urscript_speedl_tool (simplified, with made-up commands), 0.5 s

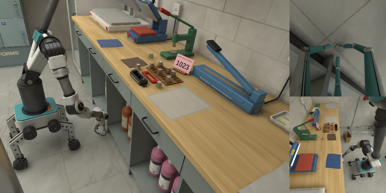R -285 1383 1419, 8 98 17, -75 -5 65, 52, tips 0 -32 200, 28 16 200, -28 16 200. Base. Camera 1424, 5 55 83, 100 -8 0

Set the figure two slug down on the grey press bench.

speedl(in_tool([0.005, 0.000, 0.024, 0.00, 0.00, 0.00]), a=5)
rq_move(180)
set_thumb([0.000, 0.000, 0.000])
set_index([0.000, 0.000, 0.000])
set_middle([0.000, 0.000, 0.000])
set_base([0.000, 0.000, 0.000])
